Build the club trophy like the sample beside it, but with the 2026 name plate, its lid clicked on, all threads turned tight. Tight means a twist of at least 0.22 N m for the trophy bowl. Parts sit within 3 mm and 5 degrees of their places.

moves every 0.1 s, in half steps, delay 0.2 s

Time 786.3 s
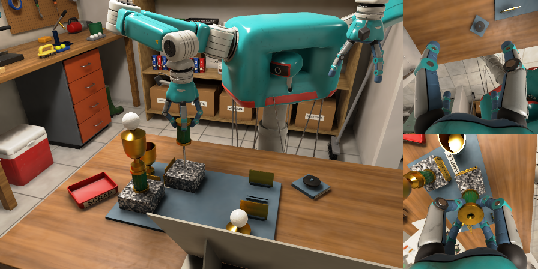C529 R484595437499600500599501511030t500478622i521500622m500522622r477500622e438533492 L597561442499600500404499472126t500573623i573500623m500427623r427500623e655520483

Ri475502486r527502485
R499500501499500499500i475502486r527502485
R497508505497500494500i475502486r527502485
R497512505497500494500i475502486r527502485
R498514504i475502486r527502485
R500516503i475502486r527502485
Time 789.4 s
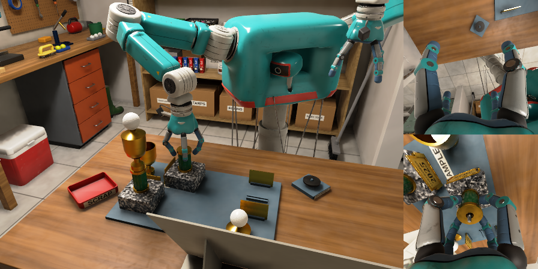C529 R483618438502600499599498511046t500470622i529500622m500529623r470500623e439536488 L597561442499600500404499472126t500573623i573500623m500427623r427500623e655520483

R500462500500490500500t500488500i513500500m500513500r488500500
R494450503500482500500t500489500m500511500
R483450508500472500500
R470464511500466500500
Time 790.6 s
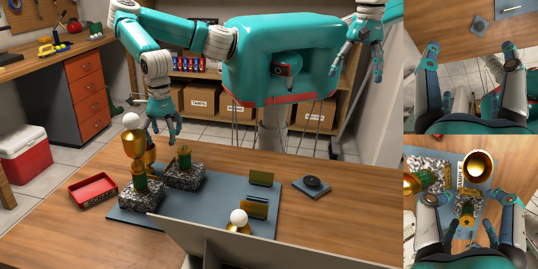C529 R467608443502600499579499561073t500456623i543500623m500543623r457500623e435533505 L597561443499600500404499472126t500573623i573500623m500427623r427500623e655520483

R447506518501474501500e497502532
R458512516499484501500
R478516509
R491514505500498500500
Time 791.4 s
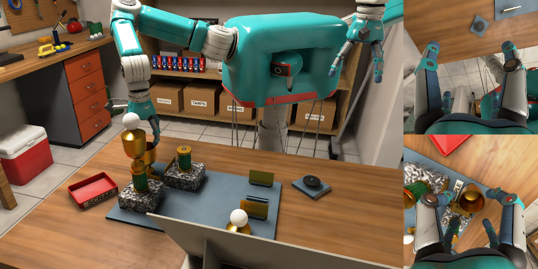C529 R453612447501600499560500580073t500456623i543500623m500543623r457500623e435532513 L597561442499600500404499472126t500573623i573500623m500427623r427500623e655520483

R500514503
R500530506501500501500
R500538506
R500538503t500503500i497500500m500497500r502500500
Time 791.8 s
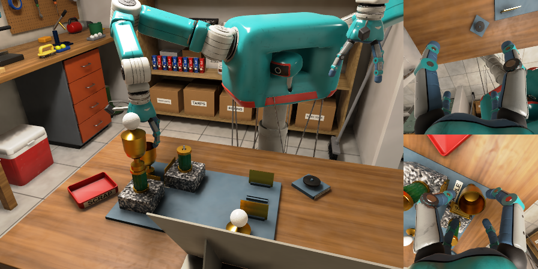C529 R453614448500600500560500580073t500456623i543500623m500543623r457500623e435532512 L597561443499600500404499472126t500573623i573500623m500427623r427500623e655520483

R499530501t500506499i491500499m500491499r509500499
R500520503t500503500i497500500m500497500r503500500
R501510501t500509500i491500500m500491500r510500500
Rt500504501i496500501m500496501r504500501
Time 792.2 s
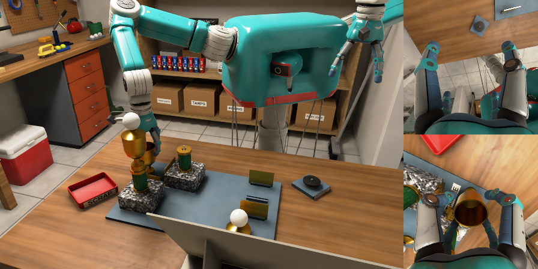C529 R453622448500600500560500580065t500460623i539500623m500539623r461500622e435533508 L597561442499600500404499472126t500573623i573500623m500427623r427500623e655520483

R499498501t500505500i495500500m500495500r504500500
Ri499500500m500499500r501500500
Rt500511497i485500496m500485496r515500496
Rt500520493i472500489m500472489r528500489
Rt500526489i464500483m500464483r536500483
R500492500
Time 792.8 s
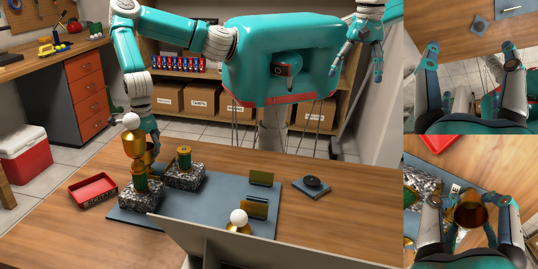C529 R453623448500600500560500580055t500466623i534500623m500535623r465500623e435533507 L597561442499600500404499472126t500573623i573500623m500427623r427500623e655520483

R500474500500496500500i466500483
R501452501500488500500t500524490r534500484
R507434499500470500500i466500484
R513422496500452500500e499504525
R520422493500444500500
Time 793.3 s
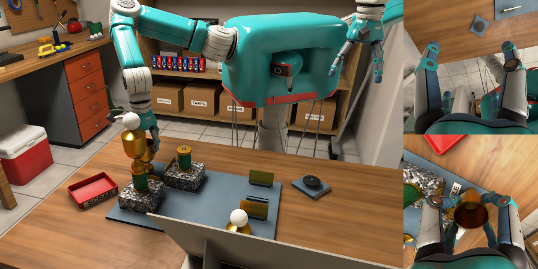C529 R453619448500600500557500582052t500468623i533500623m500533623r467500622e435532510 L597561442499600500404500472126t500573623i573500623m500427623r427500623e655520483

R529428487500442500500
R540436485501442499500
R550442484501442499500
R556450482500442500500
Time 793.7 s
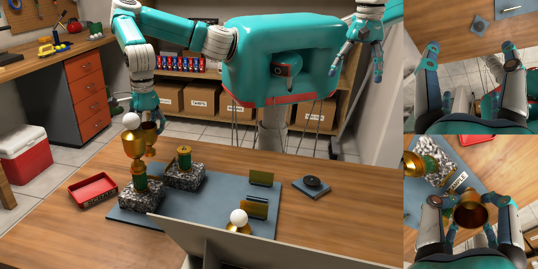C529 R457603446499600500521500598052t500468623i533500623m500533623r467500622e435533513 L597561443499600500404500472126t500573623i573500623m500427623r427500623e655520483

R561458481500442500500
R564462478501444499500
R564466478501448499500
R559474482500464500500
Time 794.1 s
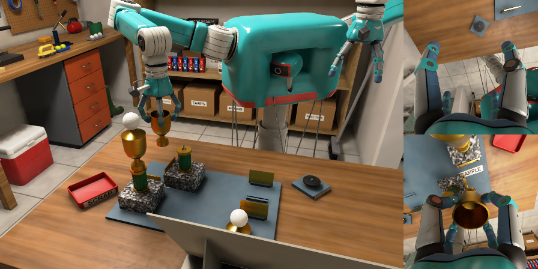C529 R469592443499600500477500597052t500468623i533500623m500533623r467500622e435533506 L597561443499600500404499472126t500573623i573500623m500427623r427500623e655520483

R549482486500482500500
R532494490
R516504497
R506506500
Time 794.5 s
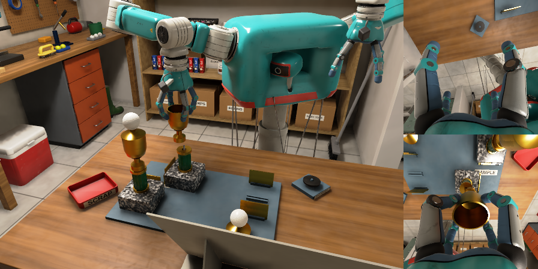C529 R481587438499600500451499587052t500468623i533500623m500533623r467500622e437532495 L597561442499600500404499472126t500573623i573500623m500427623r427500623e655520483

R501502501
R501498501
hold
hold
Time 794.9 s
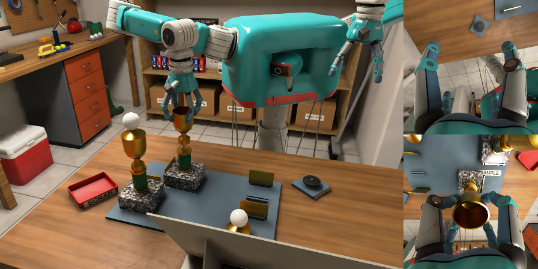C529 R484588438499600500451499587052t500468623i533500623m500533623r467500622e438533493 L597561442499600500404499472126t500573623i573500623m500427623r427500623e655520483

hold
R500498503499498499500
R498504504497494500500
R497508503499494501500
R497508503499494501500
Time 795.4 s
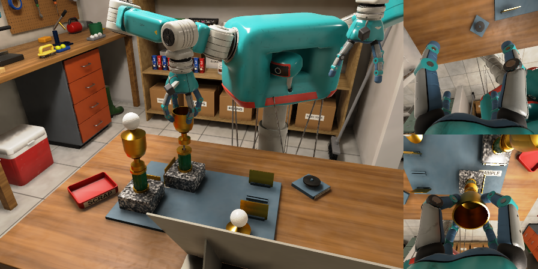C529 R484589438500600500450500587052t500468623i533500623m500533623r467500622e438533493 L597561442499600500404499472126t500573623i573500623m500427623r427500623e655520483

R500508503499494499500
R500508503
R500506503500500500500
R500508503
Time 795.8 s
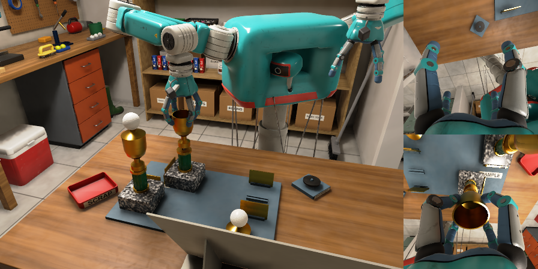C529 R483591438500600499446501584052t500468623i533500623m500533623r467500622e438533494 L597561442499600500404499472126t500573623i573500623m500427623r427500623e655520483

R501508501
R501508501t500523490i467501484m500466484r534501484
R500496503i467501484r533501484
hold
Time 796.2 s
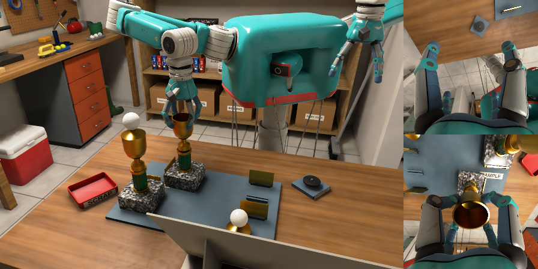C529 R483593437500600498447501584052t500468623i533500623m500533623r467500622e438533494 L597561442499600500404500472126t500573623i573500623m500427623r427500623e655520483

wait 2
Ri467501484r533501485
Ri467501484r533501485
R501496504500502500500t500521492i469501486m500469486r530501487
R501498504500532500500t500510497i485501496m500485496r515501496
R500498503499576499500t500499500i500500501m500500501r500500501
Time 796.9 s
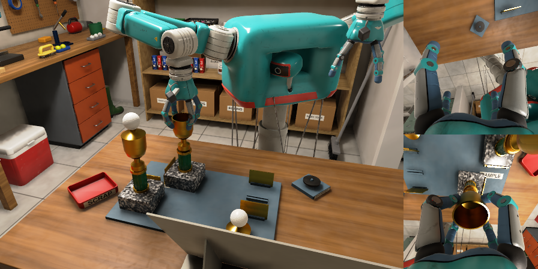C529 R483593438500600499447501584052t500467623i533500623m500533623r467500622e438533493 L597561442499600500404499472126t500573623i573500623m500427623r427500623e655520483

R500498503499604499500t500501500i499500500m500499500r501500500
R500500503499612499500t500501500i499500500m500499500r501500500
R501500501499612499500
R501500501499614499500
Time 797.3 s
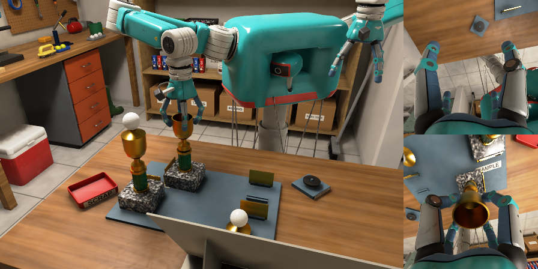C529 R483593438500600499491501600056t500465623i535500624m500535623r465500623e438533494 L597561442499600500404499472126t500573623i573500623m500427623r427500623e655520483

R500500503500612500500t500503499i497500499r502500499
R500500503500612500500m500498499
R501500501497612500500t500504499i496500499m500497499r503500499
R500500503497612500500t500502500m500496499
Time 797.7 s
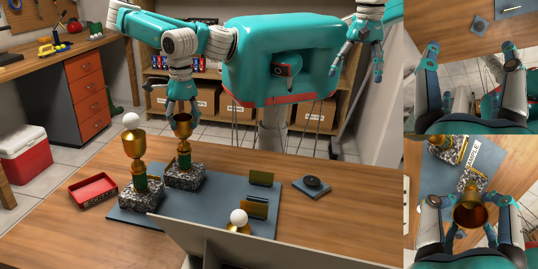C529 R483594438500600499568501573056t500465623i535500623m500535623r465500623e438533493 L597561443499600500404499472126t500573623i573500623m500427623r427500623e655520483

R500500503499612499500t500506499i490500498m500491498r509500499
R500500500499612499500t500511497i484500496m500484496r516500496
R500500500499612499500t500513497i482500495m500482495r518500495
R500498503499610499500t500511497i485500496m500485496r515500496
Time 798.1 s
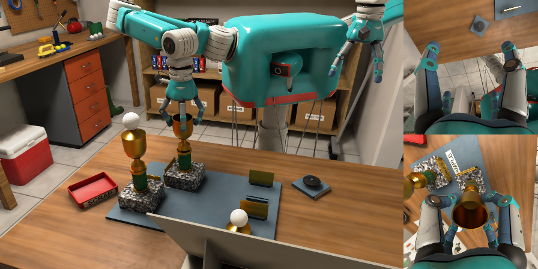C529 R483594438499600498600501510056t500465623i534500623m500534623r465500623e438533493 L597561443499600500404499472126t500573623i573500623m500427623r427500623e655520483

R500498503499612499500t500509498i487500497m500487497r513500497
R499500501499612499500t500507498i490500497m500489497r511500497
R500498503499612499500t500506499i491500498m500491498r509500498
R500498503497612500500t500505499i492500498r508500498
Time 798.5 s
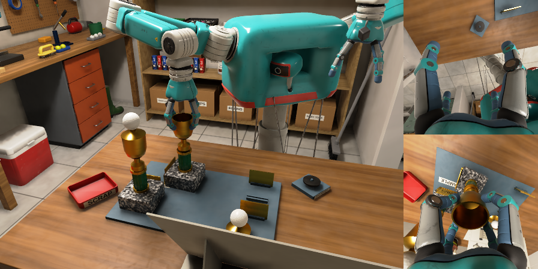C529 R483594438499600499567500425054t500466623i533500623m500533623r466500623e438532493 L597561442499600500404499472126t500573623i573500623m500427623r427500623e655520483

R500500503497610500500m500492498
R500500503499612499500
R500498503499612499500
R500498503499610499500m500491498
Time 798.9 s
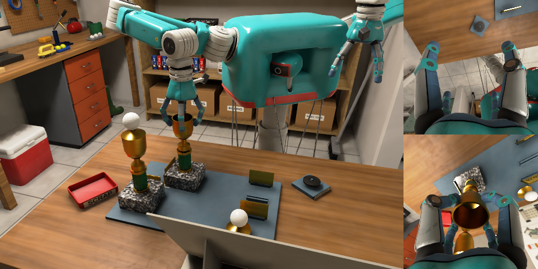C529 R483594438499600499500499400054t500466623i534500623m500534623r466500623e438532493 L597561442499600500404499472126t500573623i573500623m500427623r427500623e655520483

R500500503497610500500
R500498503497612500500
R500498503497612500500
R501500501499612499500
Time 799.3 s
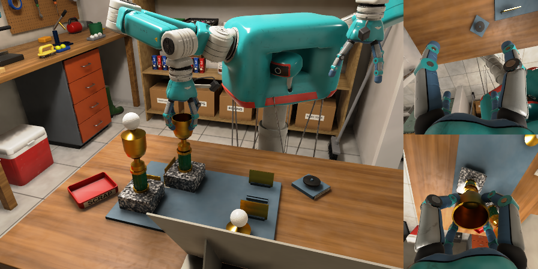C529 R483594438499600499420499440055t500466623i534500623m500534623r466500623e438532493 L597561442499600500404499472126t500573623i573500623m500427623r427500623e655520483

R501500501499612499500
R500498503497610500500
R501498501497578500500t500502499i496500499m500496499r503500499
R501498501500530500500t500499500i501500500m500501500r499500500
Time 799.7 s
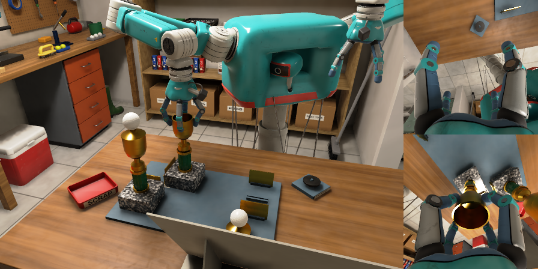C529 R483594438500600499402500519055t500466623i534500623m500534623r466500623e438532493 L597561442499600500404499472126t500573623i573500623m500427623r427500623e655520483

R501498501500472500500t500498500i502500500m500502500r498500500
R501498501500420500500t500497500i503500500m500503500r497500500
R499498501501394501500t500496500i503500500m500504500r496500500
R499498501501390501500t500496500i504500500m500504500r495500500
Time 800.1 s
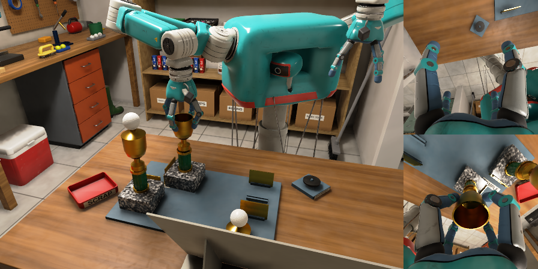C529 R483594438500600499410500543057t500465623i536500623m500536623r465500622e438532493 L597561442499600500404499472126t500573623i573500623m500427623r427500623e655520483

R500498500500390500500i503500500
R500498500500388500500
R499496501501388501500e496506498
R499496501501388501500
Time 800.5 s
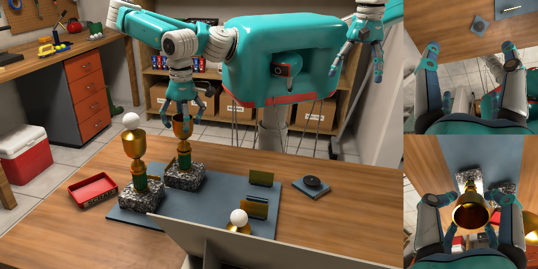C529 R483594438499600499403499475065t500461623i539500623m500539623r461500622e438532493 L597561442499600500404499472126t500573623i573500623m500427623r427500623e655520483

R501496501501382501500r500500501
R500500503501386501500
R500498503501388501500
R499498501501388501500
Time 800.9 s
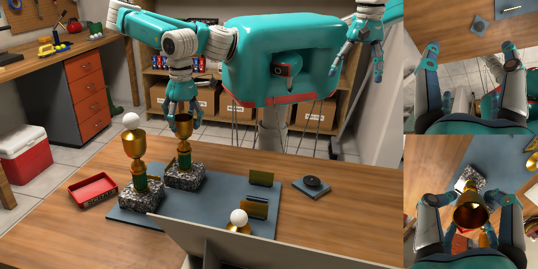C529 R483594438499600499462498407067t500460623i540500623m500540623r459500623e438533493 L597561442499600500404499472126t500573623i573500623m500427623r427500623e655520483

R500498500501390501500
R500498500503390500500
R500496503503390500500
R500496503501388501500
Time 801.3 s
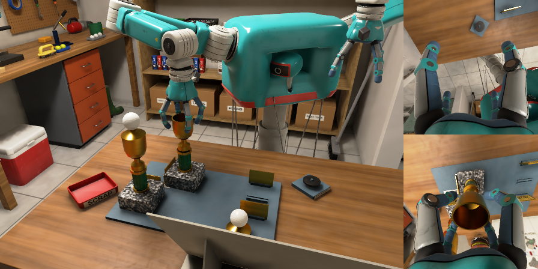C529 R483594438499600498544499410067t500460623i540500623m500540623r460500623e438533493 L597561442499600500404499472126t500573623i573500623m500427623r427500623e655520483

R499498501500388500500
R500498500501388501500
R500498500501388501500
R501498501501388501500
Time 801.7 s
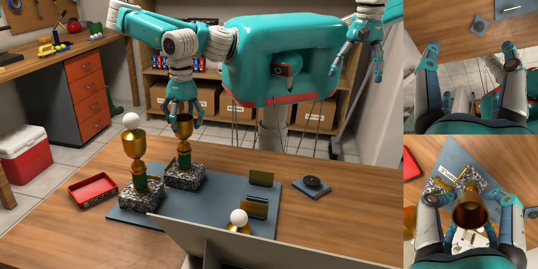C529 R483594438499600499596500471067t500460623i540500623m500540623r460500623e438532493 L597561442499600500404499472126t500573623i573500623m500427623r427500623e655520483

R500496503501388501500
R500496503501388501500
R499498501503388500500
R499498501503388500500
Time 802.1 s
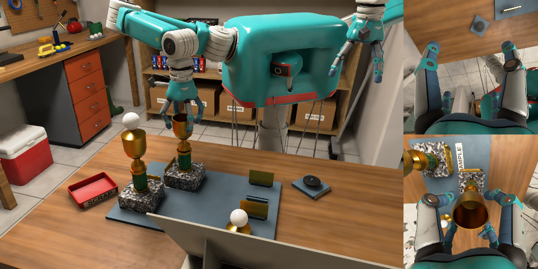C529 R483594438499600499586502551067t500460623i540500623m500540623r460500623e438532493 L597561442499600500404499472126t500573623i573500623m500427623r427500623e655520483

R500498500500388500500
R501498501500390500500t500501500i499500500m500498500r502500500
R500498503501390501500t500504500i495500500m500495500r505500500
R500498503501390501500r505500500
